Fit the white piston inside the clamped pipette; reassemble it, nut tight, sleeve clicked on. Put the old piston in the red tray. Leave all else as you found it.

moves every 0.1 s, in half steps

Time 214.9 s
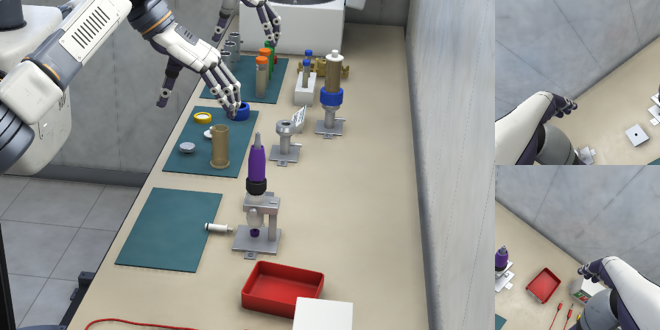C529 R485631544500600500599500485096t515488623i521606624m504606625r487607622l472604602e418618484 L504635635500600500401500515096t515512623i521394624m504394625r487393622l472396602e467616716

hold
hold
Li501500500r500511501l500502501
Li502500500m501500500r500542494l502524507
Li502500500m502500500r502563467l506554496
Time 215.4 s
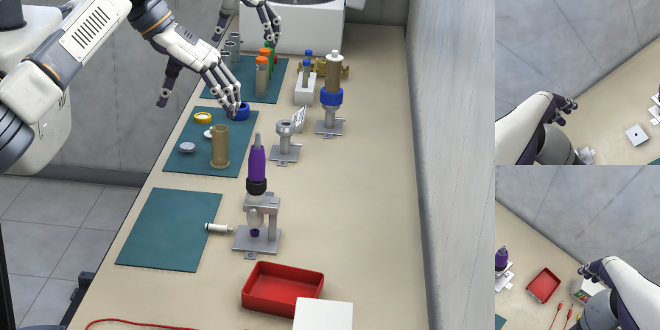C529 R485631544500600500599500485096t515488623i521606624m504606625r487607622l472604602e418618484 L504635635500600500401500515096t515512623i522395624m505394625r487425619l473412608e467616716

Lr503549448l507560468
Ll505537455
Lr501503481l501510466
Ll500500486
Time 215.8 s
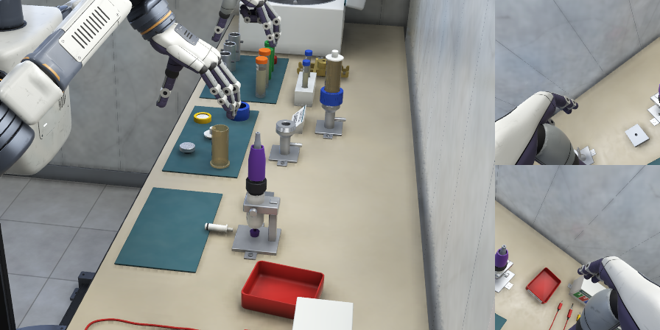C529 R485631544500600500599500485096t515488623i521606624m504606625r487607622l472604602e418618484 L504635635500600500401500515096t515512623i523394624m506394625r490460571l479462566e467616716

Lr500500495l500499494
Rm500498500
Ri498500500m500481499r500489501l500498501
Ri496500500m500456485r500458494l502476507
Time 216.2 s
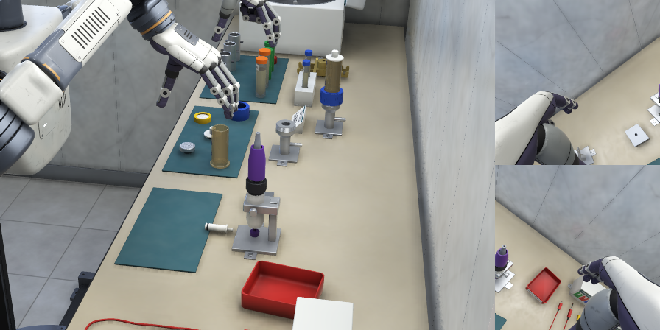C529 R485631544500600500599500485096t515488623i520606624m504593625r487598622l472602604e418618484 L504635635500600500401500515096t515512623i523394624m506394625r490460566l479461560e467616716

Ri495500500m502446462r502437467l506446496
Rm502460457r503451448l507440468
Ri498500500m502484470l505463455
Rl501490466
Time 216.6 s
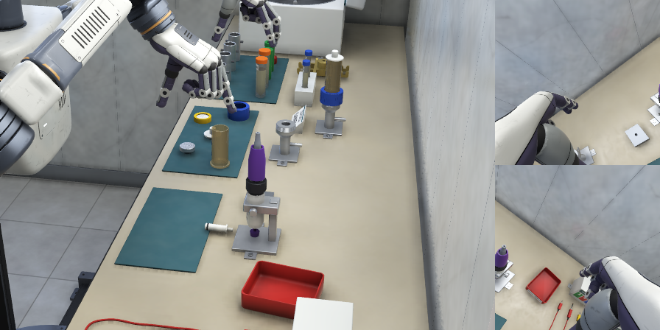C529 R485631544500600500599500485072t515488623i516605624m506544580r490540572l479537570e418618484 L504635635500600500401500515096t515512623i523394624m506394625r490460566l479461560e467616716

Rm500499494l500500486
Rt500501500i500499500m500500496r500501495l500501494 Lt500499500i501501500m500501500
Rt500512501i500489501m500500497 L501502494498506501500t500488501i500515501m500512500
Rt500515501i500487501 L502506483498516504500i500515501
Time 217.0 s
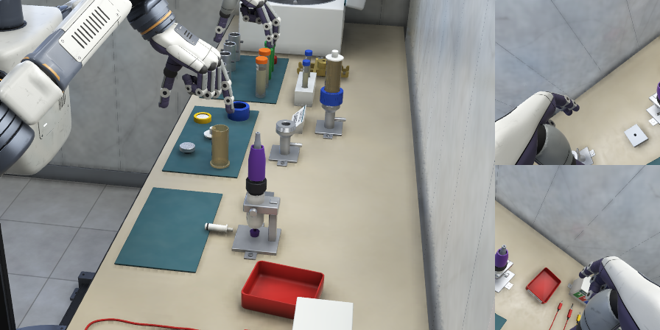C529 R485631544500600500599500485061t515495624i515598625m506544575r490541567l479539560e418618484 L504635634499600500402499518088t515505624i523404626m506401625r490460566l479461560e467616716

Rt500514501i500485501r500500499 L506514468496532508500t500486501i500513500m500512500
Rt500513500i500486500 L510520453493546510500t500489500i500504500m500512500
Rt500513500i500487500 L513526440491560514500t500495500i500505500m500505500
Rt500513500i500488500 L513526430489568516500t500495500i500504500m500505500
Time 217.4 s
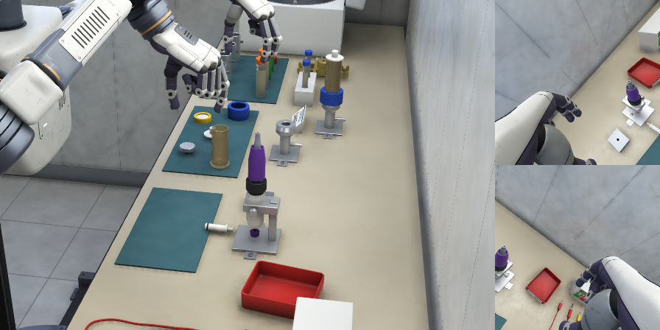C529 R485631544500600500599500485035t515512624i515580625m506544575r490540566l479539560e418618484 L506640624490599497414493550066t515494624i523413625m506413625r490460566l479461560e471621714

Rt500511500i500488500 L512530423489574518500t500492500i500504500l500500499
Rt500509500i500490500 L513532420489576518500t501476498i499510500m500511499r500500498l500500498e543540440
Rt500508500i500495500 L514532422488576517500t500492500i500505500m500505500r500499499l500500499e541538432
Rt500502500i500497500 L514532422488576517500t500507500i501498500m500499500r500499500l500500501e544540412
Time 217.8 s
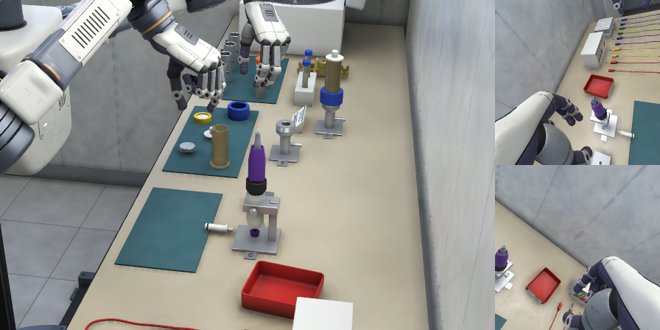C529 R485631544500600500599500485018t515524625i516570625m506544574r490540566l479539560e418618484 L508646609476597498452490587044t515479624i523421625m506420625r490460565l478461559e479629703

Rt500499500i500499500 L514532422488576517500r500500501e542542396
Rt501510497i501488497m500500498r500500499l500500499 L513530420488576517500i500496500
Rt500502500i500498500m500500499r500499500 L513532420489576516500
Rt501512497i501490497m500500498r500500498l500500498 L511532422490574517500
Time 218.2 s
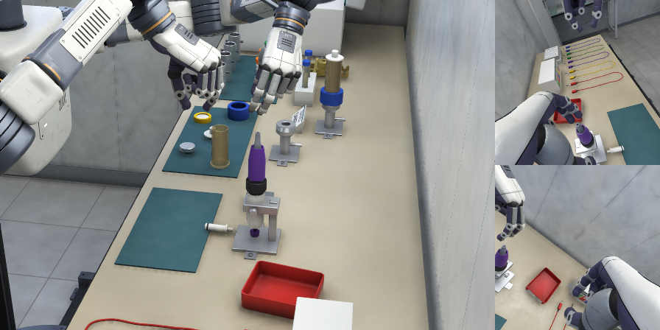C529 R485631544500600500599500485011t516528624i516563624m506544573r490540566l478539559e418618485 L510652593465594507504494600059t515490624i523416625m506416625r490460566l478461560e486637679

Rt499497501i499506501m500500501r500500501l501500500 L510544433491564514500
Rr500500501 L507564450493548510500
Rl500500501 L504582472495528506500
L503586490498512501500e501542482
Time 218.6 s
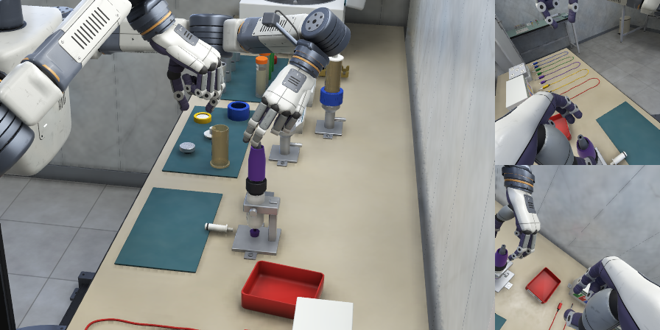C529 R485631543500600500599500485014t515526624i516568625m506544574r490540566l479539559e418618485 L511663584461591513532500595059t515490624i523416625m506416625r490460566l478461560e486642656

L503576500e505536506
L501554502e503528510
L500534500e502518509
L502516499
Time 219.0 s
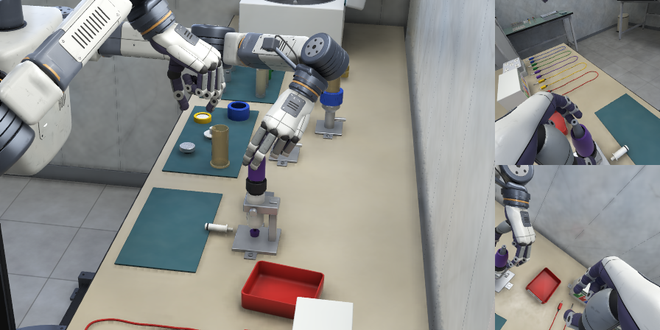C529 R485631544500600500599500485015t515526624i515568625m506544574r490540566l478539559e418618485 L511675584462591514534500594059t515490624i523416625m506416625r490460566l478461560e487648657

hold
hold
hold
L498516501t500494500i500505500m500505500
L500534500
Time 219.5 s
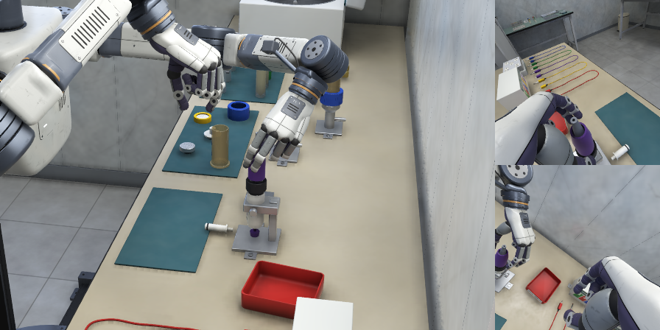C529 R485631544500600500599500485015t515526624i515568625m506544574r490540566l478539559e418619485 L511676584462592514534500594057t515489624i523417625m506417625r490460566l478461560e487648657

L500554500i500505500
L500560500t500488499i500505500m500505499r500500499l501500499
L500556500t499500500i500501500m500501500r499500500l501500500
L500542500t500502500
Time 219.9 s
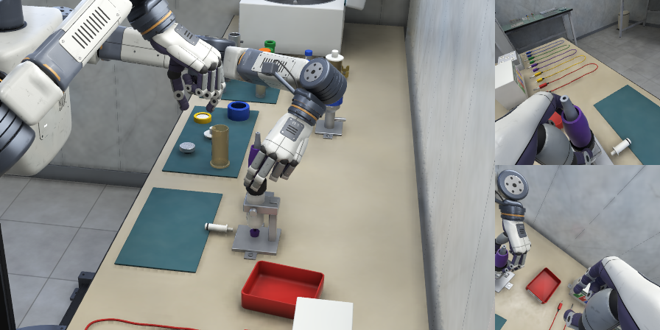C529 R485631544500600500599500485015t515526624i515568625m506544574r490540566l478539559e418619485 L511688584462591514534500594044t515481624i523423625m506423625r490460566l479461559e486655658

L499522498r500500501
L499508498
Lt500501500
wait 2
Lt500495500i500505500m500505500
hold
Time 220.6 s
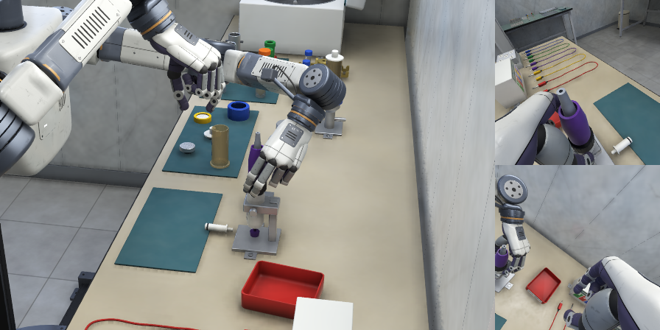C529 R485631544500600500599500485015t515526624i515568625m506544574r490540566l478539559e418619485 L511690584462592514534500594046t515484624i523423625m506423625r490460566l479461560e486656658

Lt500495500i500505500m500505500
Lt500496500i500505500m500505500
Lt500501500i500505500m501505500
Li500505500m501505500
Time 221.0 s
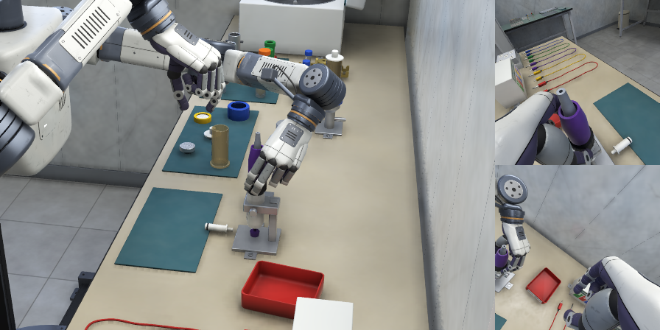C529 R485631544500600500599500485015t515526624i515568625m506544574r490540566l478539559e418619485 L511690584462592514534500594036t515480624i523429626m506429625r490460566l479461560e486656658

Lt501491499i500504499m500503499r500500499l500500499
Lt502475494i499511497m499510496r500500497l500500498
Lt504461486i498518494m499517493l501500497
Lt504460484i497520493m499519492r500500497
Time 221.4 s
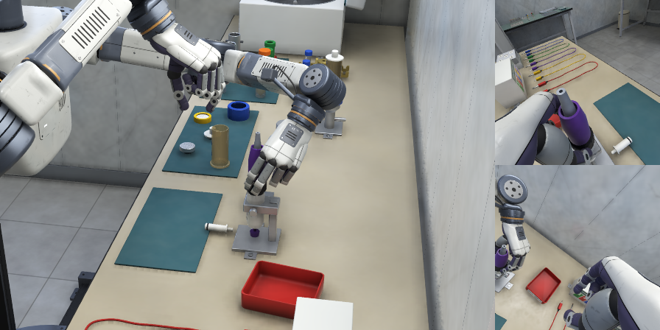C529 R485631544500600500599500485015t515526624i515568625m506544574r490540566l478539559e418619485 L511690584462592514534500594032t515477624i524431625m506431625r490460564l479461558e486656658

L501500502500490500500t504459483i497522492m500521491r500500497l501499497
L501500502500472500500r500500497e505506546
L501500504498448501500r500500497l500500498
L502500506498424501500t507460483r500500497l500500498
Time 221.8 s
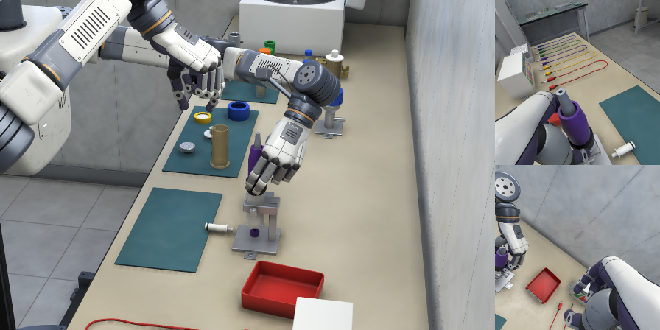C529 R485631544500600500599500485015t515526624i515568625m506544574r490540566l478539559e418618484 L511690584461592509522499598031t512477624i525431625m508430625r490460561l479460555e487658667

L500500507498408501500
L500500507500400500500t511461484m497523490r500499498l500499498e486498621
L500500507498402501500
L498500507497410500500
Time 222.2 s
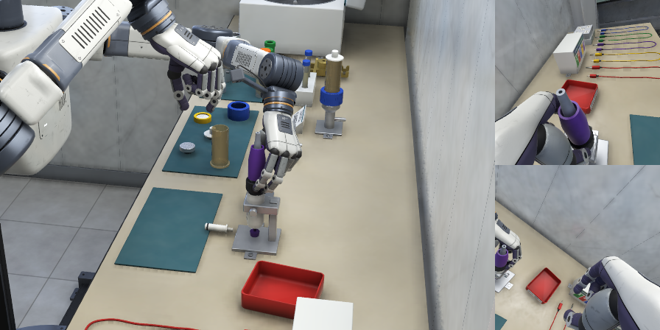C529 R485631544500600500599500485015t515526624i515568625m506544574r490540566l478539559e418618484 L511690584464592482454499589031t514477624i525431625m506431625r490459558l479460552e484658689

L495500506497414500500t507460483m499521491r499499499l500499499
L494500505498416501500e493486528
L492500503500418503500
L492500503501414502500i496523492r500499499l500499499
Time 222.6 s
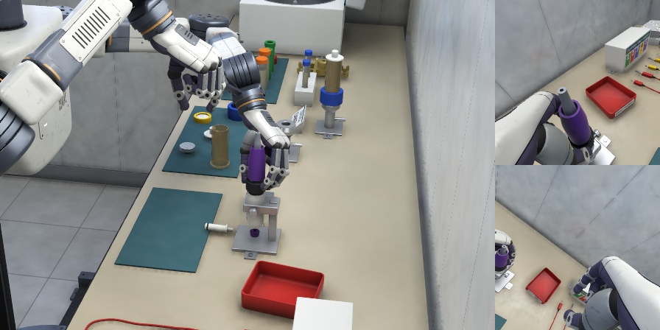C529 R485631544500600500599500485015t515526624i515568625m506544574r490540566l478539559e418618484 L511690585480591464413500549031t516477624i524431625m505431625r490459557l478459552e483655696

L491500502501406502500
L491500502501398502500
L492500499501396502500e520498400
L490500497501396502500
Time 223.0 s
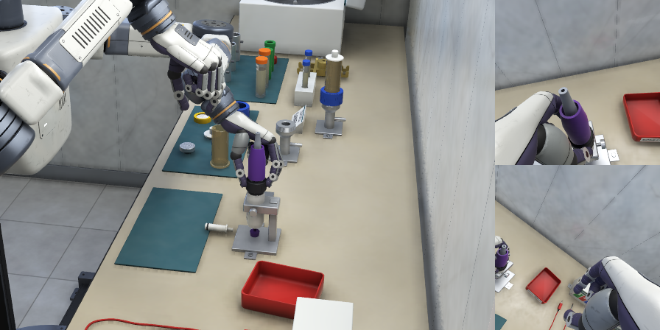C529 R485631544500600500599500485015t515526624i515568625m506544574r490540566l478539559e418618484 L511690585507591459401500484031t517477624i523431625m505431625r490458556l478458551e486656684

L490500497501400502500e510478377
L492500496502410503500t504460483m501520492r500499499e505454386
L494498495504430502500e501438412
L495498496503454500500e496450438
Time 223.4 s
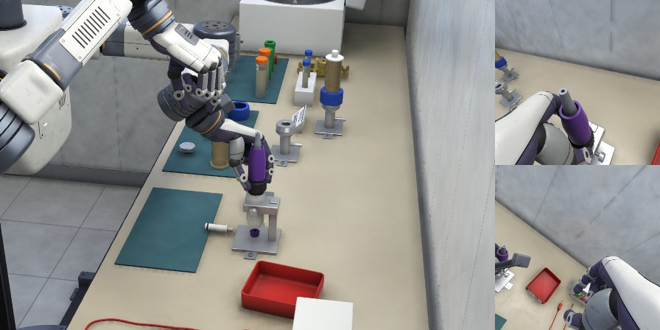C529 R485631544500600500599500485015t515526624i515568625m506544574r490540566l478539559e418618485 L510690585529591470428500431031t516477624i523431625m506431625r490457556l478458551e487648663

L496498498501478502500
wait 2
Lt503460483m499520492
Lt502467488i498519495m499516494
L499500498t501487497i499507498m500506498
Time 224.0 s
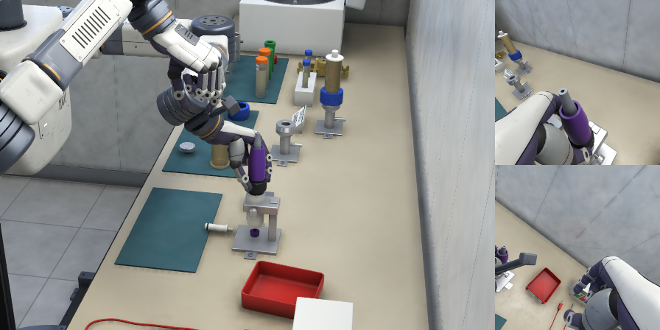C529 R485631544500600500599500485015t515526624i515568625m506544574r490540566l478539559e418618484 L510690585531591473435500424031t515477624i523431625m506431625r490457556l478458551e487645660

L499500498501506502500t501501500i500499500m501499500
L500500500501522502500t501503500i500497500m501498500
L503500500500544500500t500505500i500496500m500496500
L507500502500572500500t500509500i500492500m500492500r500501502l500501501e503490588
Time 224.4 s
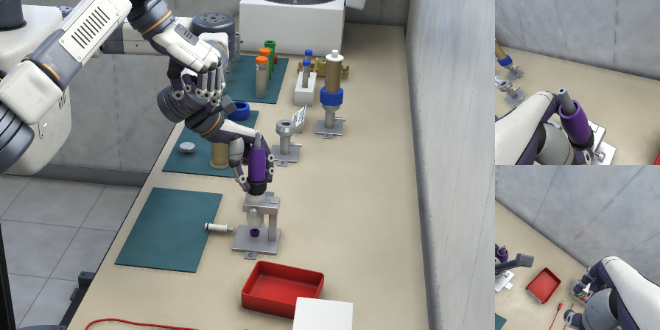C529 R485631544500600500599500485015t515526624i515568625m506544574r490540566l478539559e418618484 L510690585527591469424500435038t516480624i524427626m506427625r490457556l478458551e487645664

L508500504500596500500t499506500i500494500m500492500r500502506l501503503
L509500506500612500500t499502500i500498500m500497500r500501504l500501504e488494634
Re498500501 L508500504500616500500t499498500m500501500r500501507l500501503e481500624
L508498501500606500500e480490593
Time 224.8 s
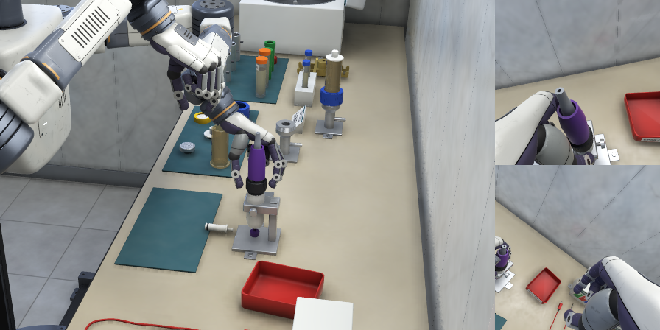C529 R485631544500600500599500485015t515526624i515568625m506544574r490540566l478539559e418618484 L510690585499592460400499501049t515485624i524422626m506421625r490459561l478460555e486644688

L507498500497590500500i500501500r500501505l501502503e483484560
L509498498497582500500r500500502
L509500498500576500500l501501503
L509498498500572500500
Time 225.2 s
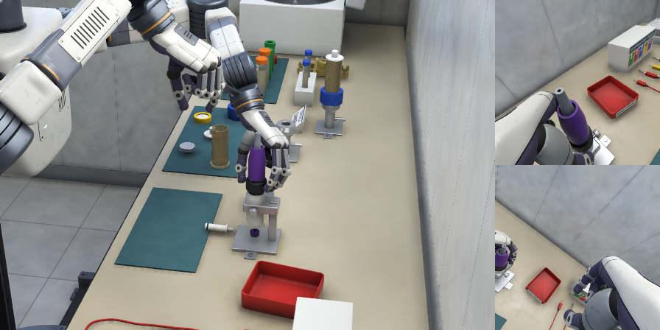C529 R484631544500600500599500485015t515526624i515568625m506544574r490540566l478539559e418618485 L511690585477592467418500557047t515484624i524423626m506422625r490460566l479462558e483642696

L506500495498570501500
L506500495497576500500l500499501e509564466
L504500495499586498500e513568438
L501500494500592500500
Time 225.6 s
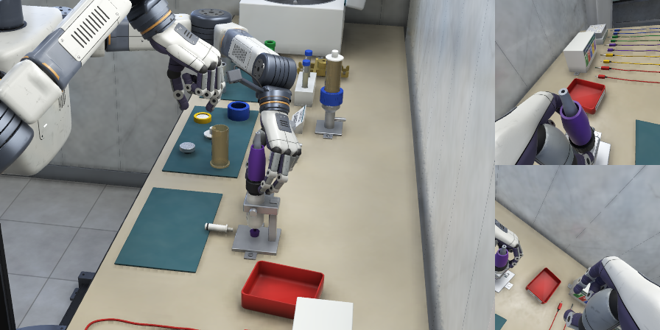C529 R485631544500600500599500485015t515526624i515568625m506544574r490540566l478539559e418618485 L512690585463591483458500591047t515484624i524423626m506422625r490460566l479461559e485652689

L498500491500600500500
L498500491499604498500
L497500492499586498500
L499498496500562500500
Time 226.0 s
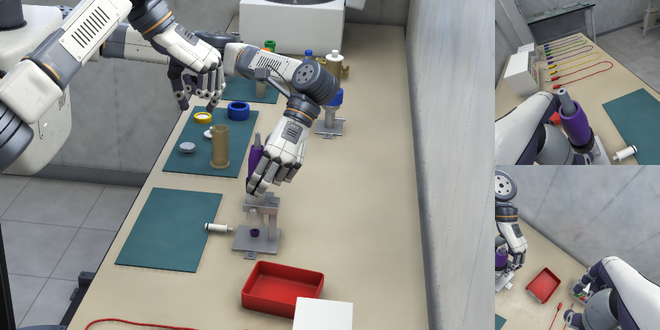C529 R485632543500600500599500485015t515526624i515568625m506544574r490540566l478539559e418618484 L511690584460591509522501597047t515484624i524423626m506422625r490460566l479461559e487655664

L500500500500534500500
hold
hold
hold
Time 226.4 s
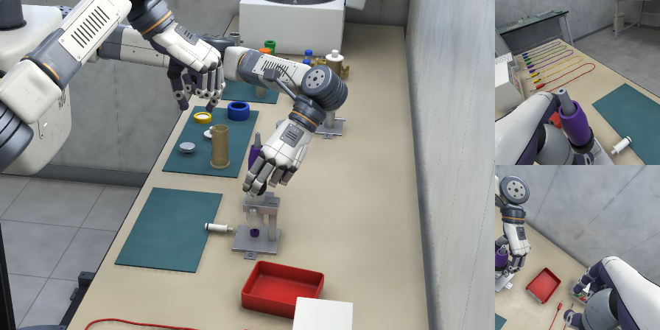C529 R485631544500600500599500485015t515526624i515568625m506544574r490540566l478539559e418618484 L511690584462591514537501593047t515484624i524423626m506422625r490460566l479461559e486654657

hold
Lt500495500i500505500m500505500
hold
Li500505500m500505500
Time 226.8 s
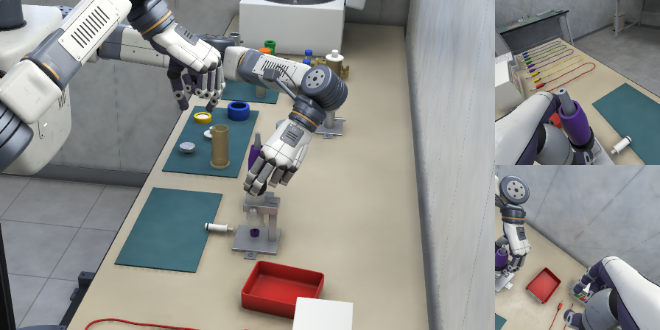C529 R485631544500600500599500485015t515526624i515568625m506544574r490540566l478539559e418618484 L511690584462591514537501593038t515480624i524427626m506427625r490460566l479461559e486654657

Lt500496500i500505500m500505500
Lt500501500i500506500m500505500
Lt500499500i500501500m500501500
Lt501489498i499505499m500504498r500500499l500500499
